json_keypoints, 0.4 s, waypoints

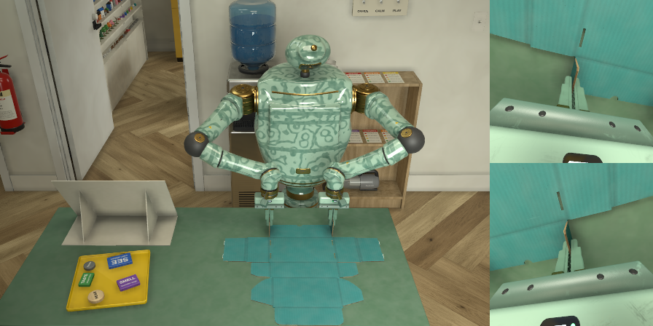R 347 -138 827, 7 0 -100, 0 -100 0, 2. L 345 103 826, 7 -2 -100, 1 -100 2, 2. Base. Camera 1961 -135 2002, -87 -5 -49, -4 100 -3
{"right": {"points": [339.0, -138.1, 946.3, 347.0, -127.3, 826.5, 347.1, -149.3, 826.6]}, "left": {"points": [336.8, 105.0, 946.1, 344.7, 91.6, 826.6, 344.5, 113.6, 826.1]}, "base": [0.0, 0.0, 0.000]}

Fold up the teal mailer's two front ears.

{"right": {"points": [322.1, -118.1, 945.9, 330.1, -108.5, 826.2, 330.1, -128.5, 826.2]}, "left": {"points": [323.4, 124.9, 945.7, 329.9, 114.1, 825.9, 329.9, 134.4, 825.8]}, "base": [0.0, 0.1, 0.000]}
